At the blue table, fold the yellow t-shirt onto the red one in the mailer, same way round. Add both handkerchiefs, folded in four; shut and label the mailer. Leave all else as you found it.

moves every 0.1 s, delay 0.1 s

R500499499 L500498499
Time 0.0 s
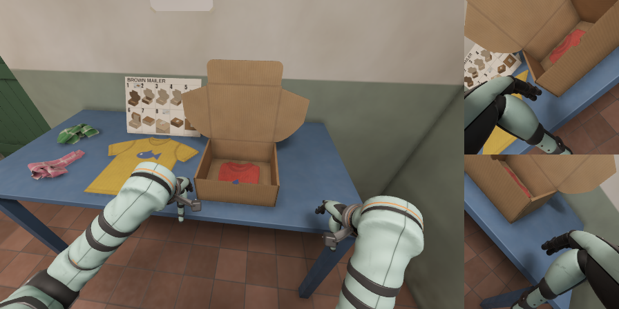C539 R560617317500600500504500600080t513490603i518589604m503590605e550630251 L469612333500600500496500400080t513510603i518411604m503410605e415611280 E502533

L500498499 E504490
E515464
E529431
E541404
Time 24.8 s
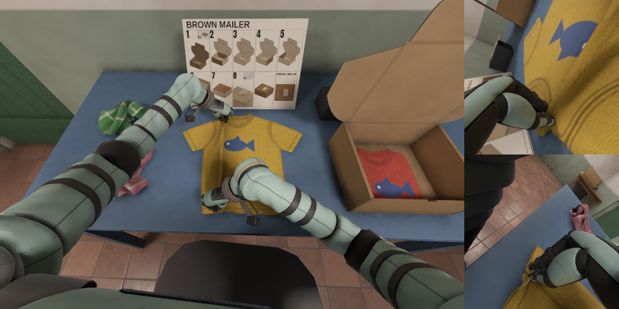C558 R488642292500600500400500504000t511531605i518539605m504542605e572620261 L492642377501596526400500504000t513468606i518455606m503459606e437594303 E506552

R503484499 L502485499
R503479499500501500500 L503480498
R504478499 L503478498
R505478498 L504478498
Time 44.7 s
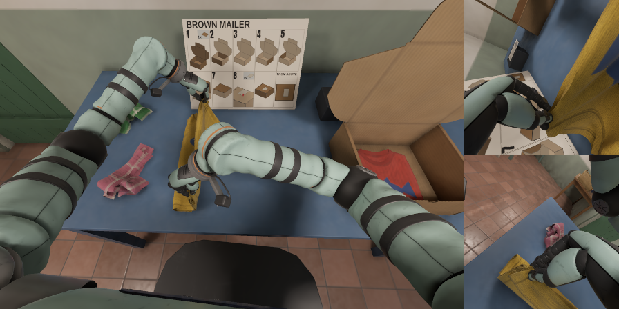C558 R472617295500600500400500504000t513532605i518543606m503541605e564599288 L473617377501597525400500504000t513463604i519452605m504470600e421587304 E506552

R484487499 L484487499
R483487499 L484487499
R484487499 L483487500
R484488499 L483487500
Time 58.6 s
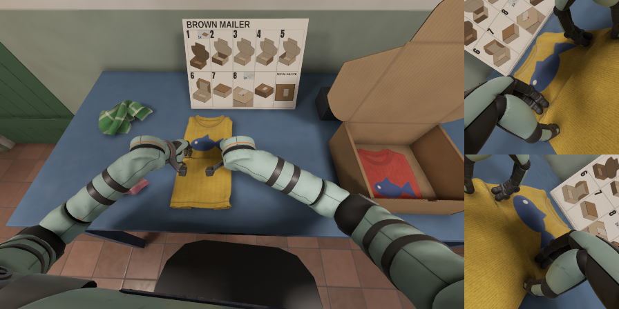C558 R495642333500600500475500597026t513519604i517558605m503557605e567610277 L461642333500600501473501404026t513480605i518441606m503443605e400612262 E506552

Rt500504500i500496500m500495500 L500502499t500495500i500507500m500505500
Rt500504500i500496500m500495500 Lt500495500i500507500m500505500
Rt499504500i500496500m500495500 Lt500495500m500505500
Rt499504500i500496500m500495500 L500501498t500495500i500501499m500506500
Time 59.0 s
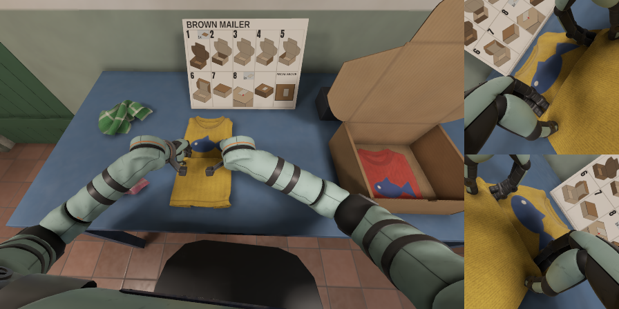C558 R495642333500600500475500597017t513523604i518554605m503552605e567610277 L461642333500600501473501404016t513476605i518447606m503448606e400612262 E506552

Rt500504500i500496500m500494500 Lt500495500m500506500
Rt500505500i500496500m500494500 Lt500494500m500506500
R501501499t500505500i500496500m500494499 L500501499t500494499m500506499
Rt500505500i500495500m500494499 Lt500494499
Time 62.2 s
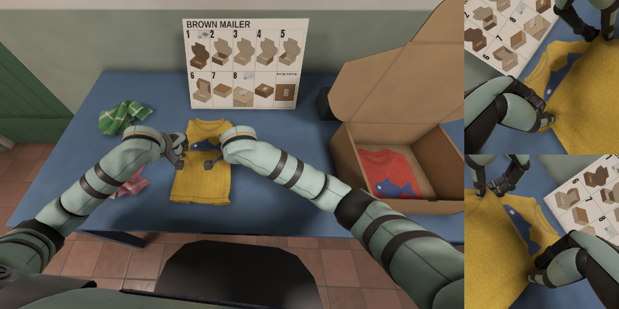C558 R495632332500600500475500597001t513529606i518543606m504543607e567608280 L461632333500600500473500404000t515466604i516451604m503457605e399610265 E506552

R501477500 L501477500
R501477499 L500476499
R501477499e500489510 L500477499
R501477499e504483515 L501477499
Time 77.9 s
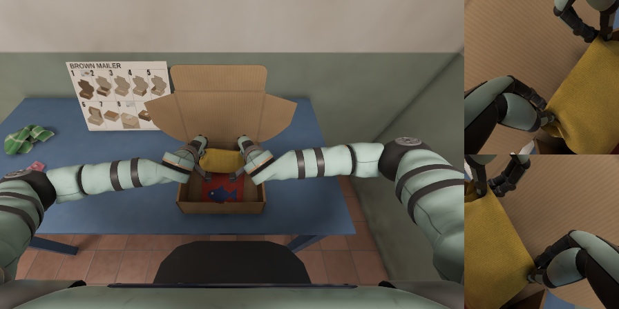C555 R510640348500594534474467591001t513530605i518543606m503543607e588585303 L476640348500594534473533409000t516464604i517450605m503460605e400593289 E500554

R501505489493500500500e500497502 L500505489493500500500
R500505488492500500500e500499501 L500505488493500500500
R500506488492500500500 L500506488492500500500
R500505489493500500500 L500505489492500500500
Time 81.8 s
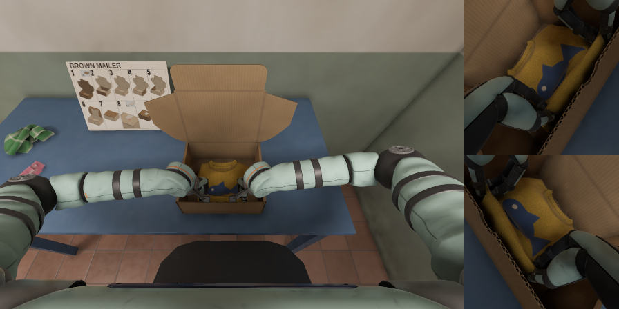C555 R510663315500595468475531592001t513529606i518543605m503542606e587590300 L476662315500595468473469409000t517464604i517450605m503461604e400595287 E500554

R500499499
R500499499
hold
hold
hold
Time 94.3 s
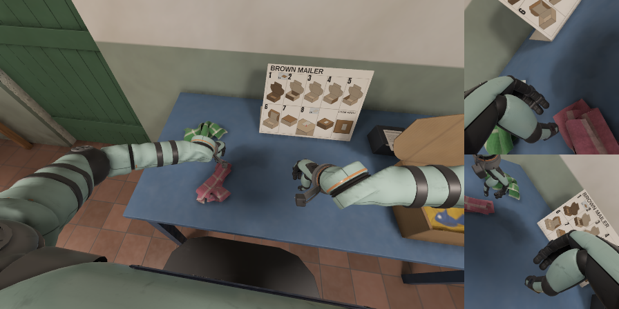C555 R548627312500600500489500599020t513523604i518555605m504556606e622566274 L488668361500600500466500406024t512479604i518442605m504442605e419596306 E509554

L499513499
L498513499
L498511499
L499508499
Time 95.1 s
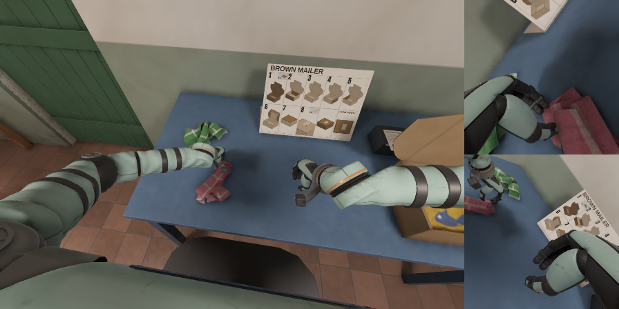C555 R548627312500600500489500599020t513523604i518555605m504556606e622566274 L487677361500600500466500406024t512479604i518442605m504442605e422600304 E509554

hold
L500499499
L500500499
hold
L499500499
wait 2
L500500499t500495500i500505500m500504500
hold
L499501499i500505500m500504500
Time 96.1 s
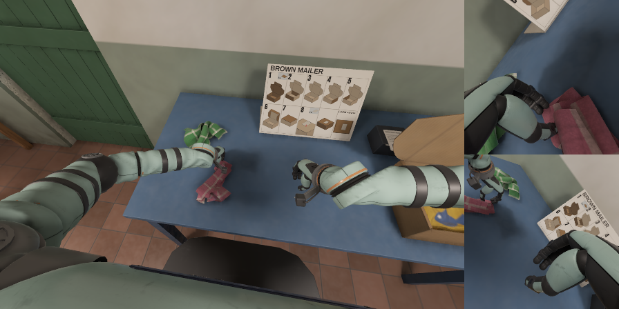C555 R548627313500600500489500599020t513523604i518555605m504556606e622566274 L487677361500600500466500406023t512478604i518443605m504443605e422600304 E509554

Lt500496500i500506500m500504500
Lt500496500i500506500m500504500
L499501498i500506499m500504500
Lt500495500i500508499m500505500
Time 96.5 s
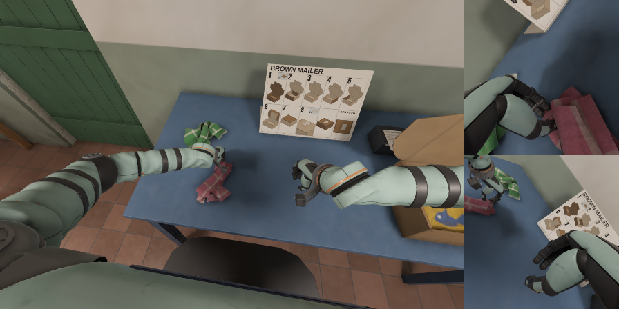C555 R548627313500600500489500599020t513523604i518555605m504556606e622566275 L487677361500600500466500406013t512474604i518448606m504448605e422600304 E509554

L499501499m500505500
Lt500495500i500505500m500505500
Lt500495500i500505500m500505500
Lt500494500i500505499m500505500
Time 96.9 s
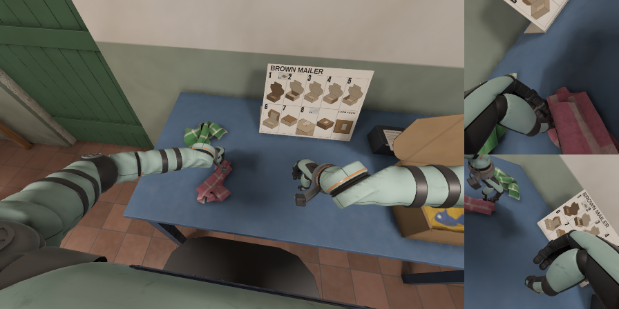C555 R548627313500600500489500599020t513523604i518555605m504556606e622566275 L487677361500600500466500406003t512470605i518455605m504454605e422600304 E509554

Lt500494500i500506499m500505500
Lt501493500m500505500
Lt501492499i500503499m500504500
L499500499t502484494i499507497m500504497
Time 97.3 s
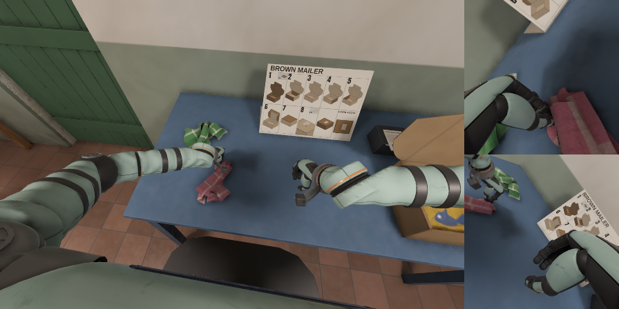C555 R548627313500600500489500599020t513523604i518555605m504556606e622566275 L487677361500600500466500406000t512467606i518459605m504459606e422600305 E509554

Lt504468486i497518491m501510494
L500501500t506459475i496525484m501514491
Lt507463477i496525485
hold
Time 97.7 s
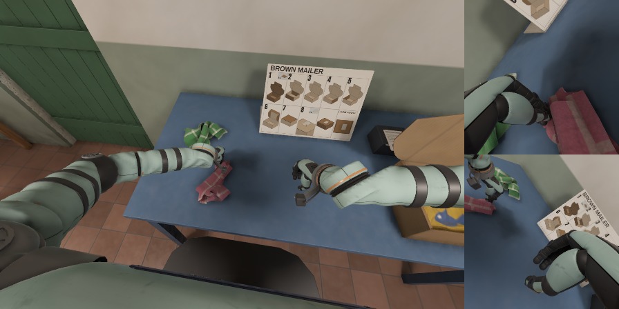C555 R548627313500600500489500599020t513523604i518555605m504556606e622566274 L487677361500600500466500406000t511458604i518461604m503462605e422600304 E509554

Li496522486m501512493
Li496523485
hold
Lm501512492
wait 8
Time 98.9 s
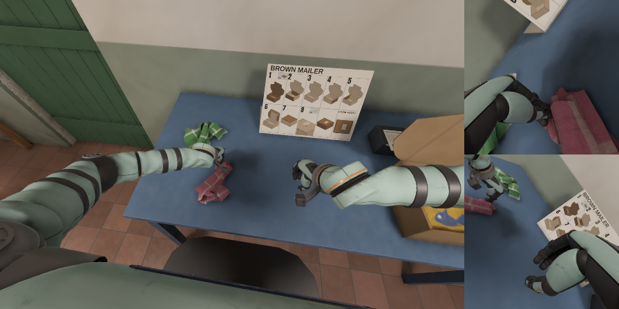C555 R548627313500600500489500599020t513523604i518555605m504556606e622566274 L487677361500600500466500406000t512455603i518462604m504464604e422600304 E509554

Lm501511493
hold
Lt507471480m501506496
hold
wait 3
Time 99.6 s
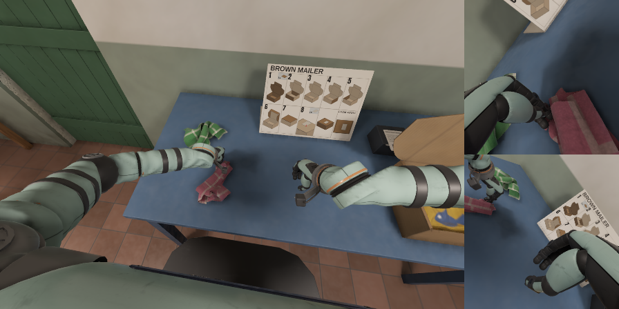C555 R548627312500600500489500599020t513523604i518555605m504556606e622566274 L487677361500600500466500406000t511452601i518464603m504468601e422600304 E509554

Li496521487
hold
hold
Li496521486
Lm501506496
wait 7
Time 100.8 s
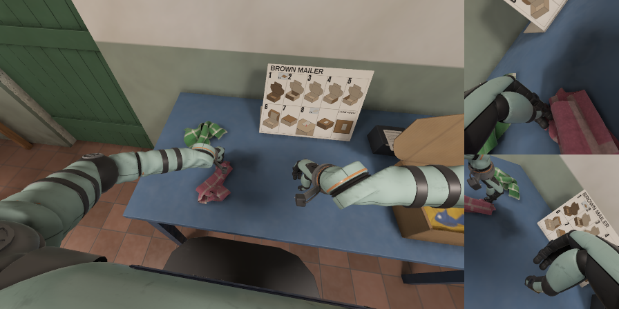C555 R548627312500600500489500599020t513523604i518555605m504556606e622566274 L487678361500600500466500406000t510452601i518464603m504468601e422600304 E509554

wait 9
L499495499
L499490499
L499484499
L499481499500499500500
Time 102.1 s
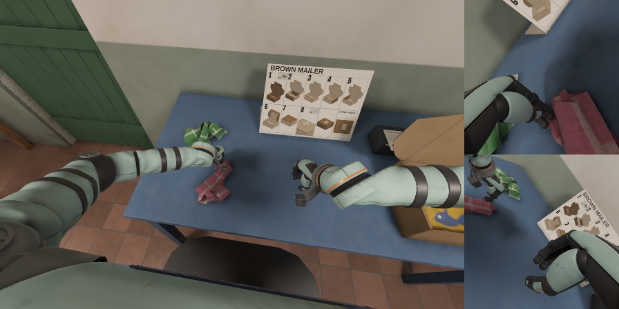C555 R548627312500600500489500599020t513523604i518555605m504556606e622566274 L487675361500600500466500406000t510452601i518464603m504468601e421600304 E509554

L499480499
L499481499
L500482499
L500483499t502512503i500493503m499490504
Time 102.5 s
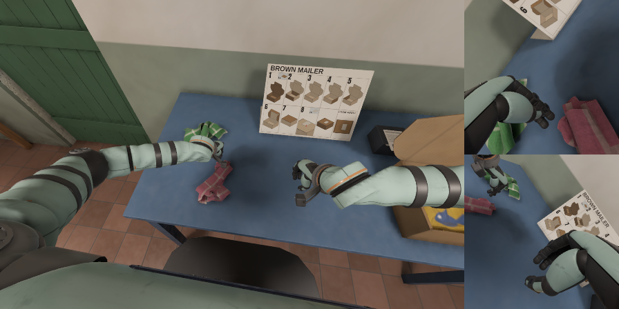C555 R548627312500600500489500599020t513523604i518555605m504556606e622566274 L487667361500600500467500406000t510452601i518464603m504468601e418597305 E509554

L499486499i501493503
L499490499t501512503m499490503
Lt500508502i501499500m498491503
Lt500509502i501498500m498491504
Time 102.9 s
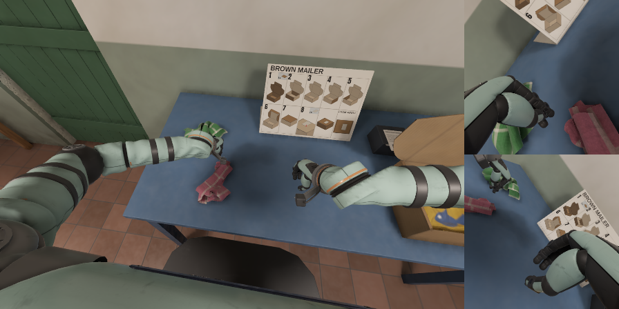C555 R548627312500600500489500599020t513523604i518555605m504556606e622566274 L487662361500600500467500406000t511455601i518459605m504466600e416595306 E509554

L500498499t500507501i501499500m498493504
Lt499506502i501499501m498493505
L500499499t499506502
L499500498t498511502i502494502m497489505
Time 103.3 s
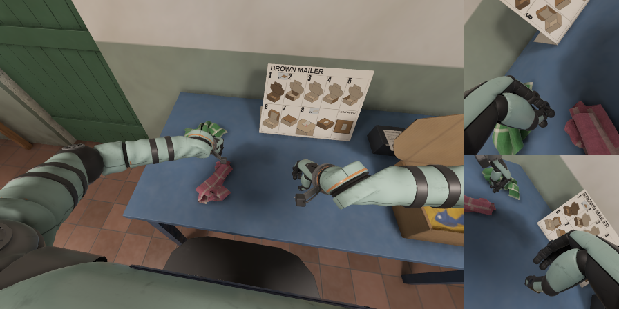C555 R548627312500600500489500599020t513523604i518555605m504556606e622566274 L487662361500600500467500406000t512455600i519461604m504466600e416594306 E509554

L499502498500499499500t498521503i502486504m496481506
L498503498t498527503i503480503m497476505
L498504497500499500500t497528503i503481503m497476505
L498504497500498500500t498517501i501488500m500486501
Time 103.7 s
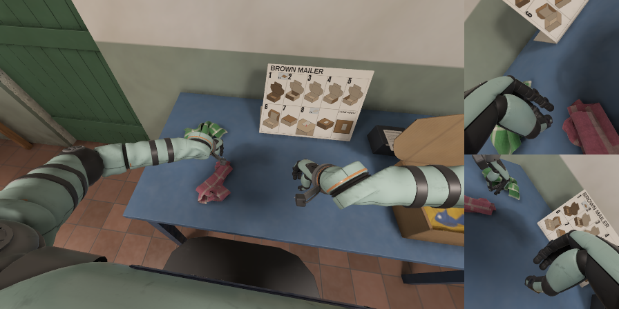C555 R548627312500600500489500599020t513523604i518555605m504556606e622566274 L486663360501600500468500405011t511472602i522447608m501449604e416595305 E509554

L498504497t500506501i499495499
L498505496500499500500t501501501m502498501e501501500
L498505496t502500501i498500499
L498504497501498500500i497500499
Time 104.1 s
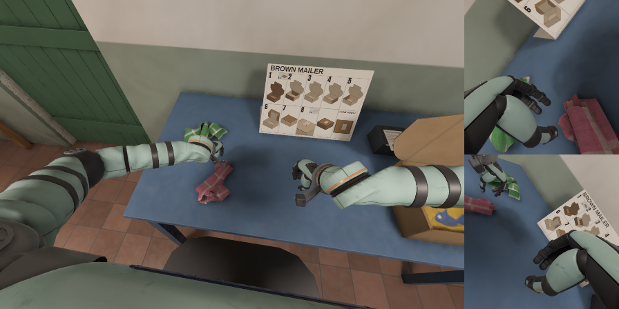C555 R548627312500600500489500599020t513523604i518555605m504556606e622566274 L486666359501600500470500405030t510482603i521439607m502440605e416596305 E509554

L498503497
L498502498500499500500t501499501
L499501498i499500500
Lt501499501i499501499m501500500
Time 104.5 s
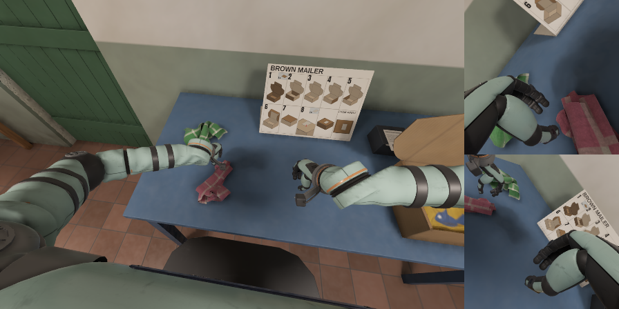C555 R548627312500600500489500599020t513523604i518555605m504556606e622566274 L485668358501600500472500404029t512482604i519439606m503440605e416598304 E509554

hold
hold
L500502499
L499506499
L499510499
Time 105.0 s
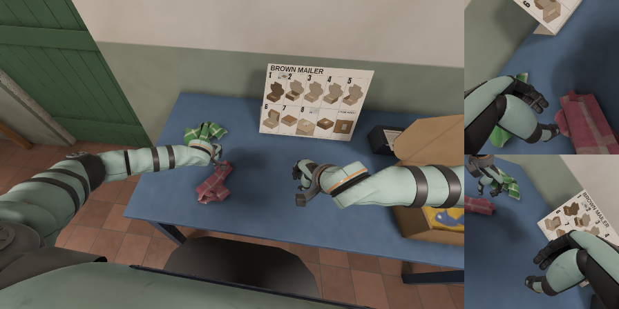C555 R548627312500600500489500599020t513523604i518555605m504556606e622566274 L485669358501600500472500404028t512481605i518441605m504440605e416598303 E509554

L499512499
L500512499
L500510499
L499508500
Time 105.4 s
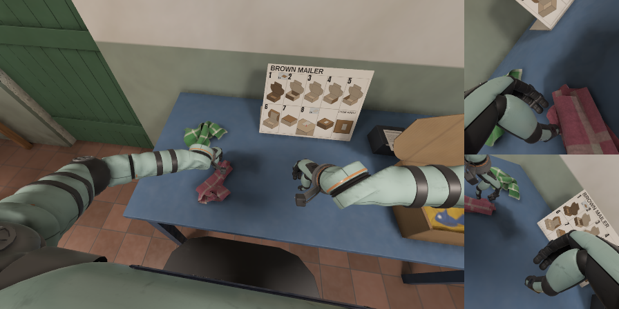C555 R548627312500600500489500599020t513523604i518555605m504556606e622566274 L485675358501600500472500404028t512481605i518441605m504440605e418601302 E509554

L500505499
L500502499
hold
hold
Lt501500500
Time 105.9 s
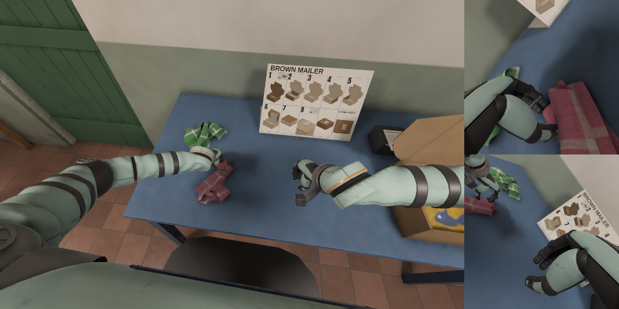C555 R548627313500600500489500599020t513523604i518555605m504556606e622566274 L485677358501600500472500404028t512481605i518441605m504440605e420602302 E509554

L500501499
hold
L499501499
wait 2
Lt501495500i500504500m500505500
L499502499
Li500504500m500505500
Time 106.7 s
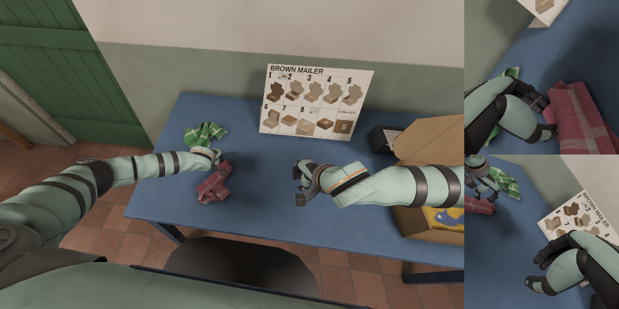C555 R548627313500600500489500599020t513523604i518555605m504556606e622566275 L485677359500600500472500404025t512480605i518442605m504442606e420602302 E509554

Lt501495500i500504500m500506500
Lt501495500i500504500m500506500
Li500504500m500506500
Lt500495500i500504500m500506500
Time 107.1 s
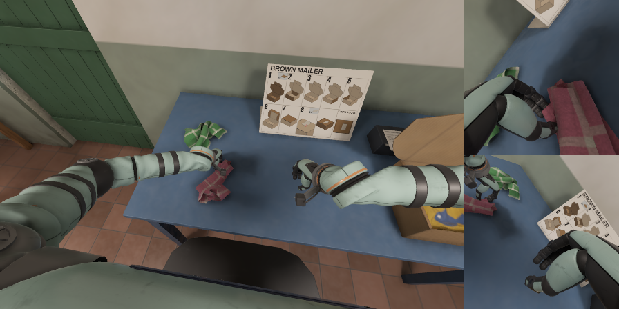C555 R548627313500600500489500599020t513523604i518555605m504556606e622566275 L485677359500600500472500404016t512477605i518447605m504449606e420602302 E509554

Lt500494500i500504501m500506500
L499501500i500504500m500506499
Lt501493500i500506500m500506500
Lt500493500i500507500m500506500
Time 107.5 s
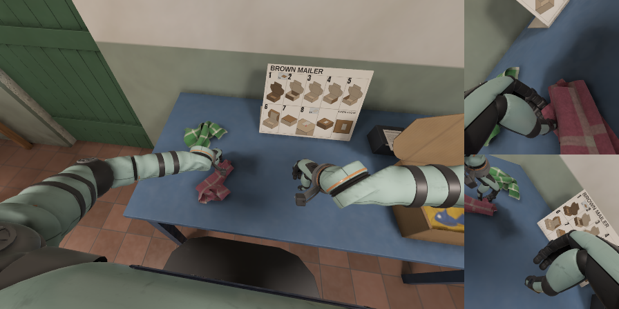C555 R548627313500600500489500599020t513523604i518555605m504556606e622566275 L485677359501600500472500404006t512473605i518451606m504456605e420602302 E509554

L499502499t500493500i500506500m500505500
Lt500492499i500507498
Lt501494498i500504498
Lt501489497i499506498m500505498
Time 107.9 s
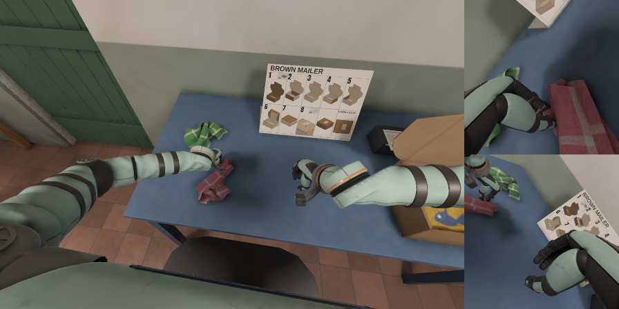C555 R548627313500600500489500599020t513523604i518555605m504556606e622566275 L485677359501600500472500404000t512471606i518457606m504459607e420602302 E509554

L499502499t502485495i499508497m500506497
hold
hold
Lt502485495
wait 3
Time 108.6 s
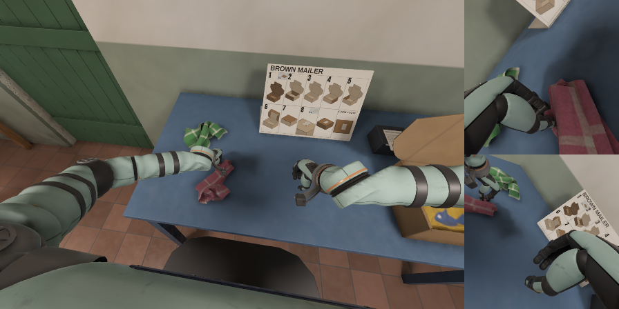C555 R548627313500600500489500599020t513523604i518555605m504556606e622566275 L485677359501600500472500404000t512470605i518458605m503460606e420602302 E509554

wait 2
L498497499
L497491499
L496483500
L496477500500500501500
L497475500
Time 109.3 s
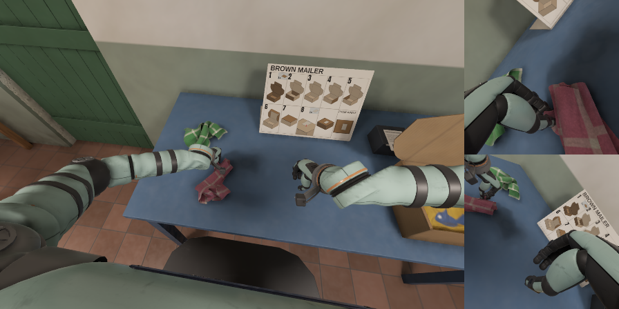C555 R548627312500600500489500599020t513523604i518555605m504556606e622566274 L484673358501600500472500404000t512469605i518458605m503461606e417600302 E509554

L497475499
L497476498
L498476498e492488505
L499476497e493487505
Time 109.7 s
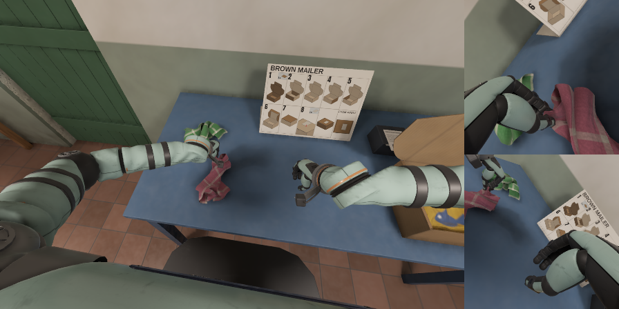C555 R548627312500600500489500599020t513523604i518555605m504556606e622566274 L483663358500600500472500404000t512469605i518458605m503461606e413596303 E509554

L498476497
L498476496
L499476496
L499476497
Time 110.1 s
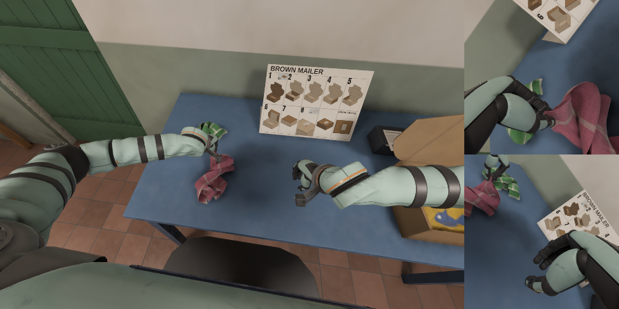C555 R548628312500600500489500599020t513523604i518555605m504556606e622566274 L482653357500600500472500404000t512469605i518458605m503461606e409591305 E509554

L499476497
L499476496
L500477495
L500476494
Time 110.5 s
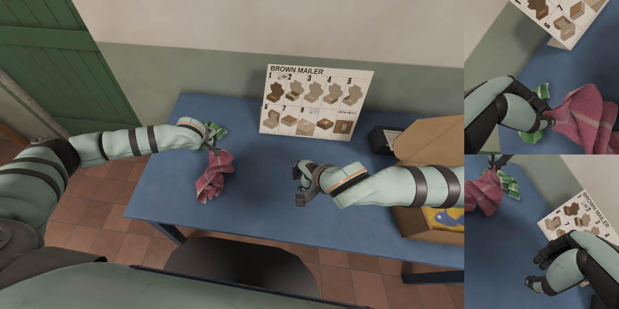C555 R548628312500600500489500599020t513523604i518555605m504556606e622566274 L482643356500600500472500404000t512469605i518458605m503461606e407587306 E509554

L501476494
L502477493e498487506
L502477493
L501477493
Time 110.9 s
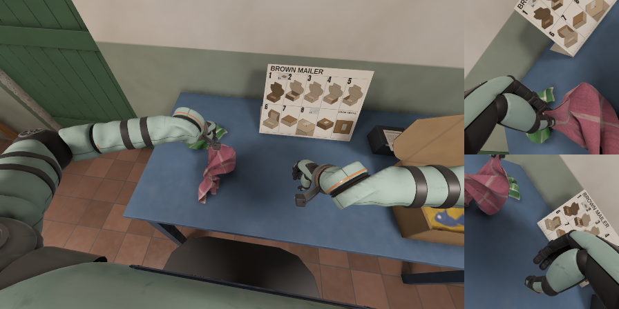C555 R548627312500600500489500599020t513523604i518555605m504556606e622566274 L483633354500600500472500404000t512469605i518458605m503461606e405582308 E509554

L501476493
L502476493
L502477493
L502478493
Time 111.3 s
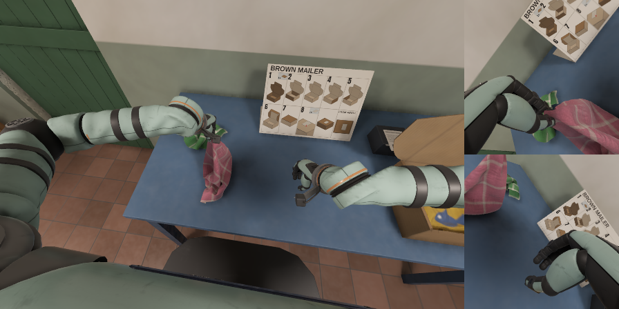C555 R548627312500600500489500599020t513523604i518555605m504556606e622566274 L483623351500600500472500404000t512469605i518458605m503461606e404577309 E509554

L502480494
L501484495
L500489496
L500494498
